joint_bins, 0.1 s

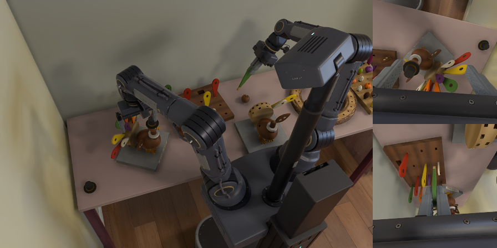R joints 0 15 -2 96 14 65 -94, 457 -169 279, 7 53 -85, -100 9 -3, 6. L joints 80 -7 59 95 -12 82 -20, 344 381 340, 0 0 -100, 0 100 0, 110. Torso joints 526. Base. Camera -413 538 1318, 55 -25 -79, -42 -91 0

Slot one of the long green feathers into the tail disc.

141 121 124 134 137 135 111 0 128 128 128 128 128 128 128 255 128 128 128 128
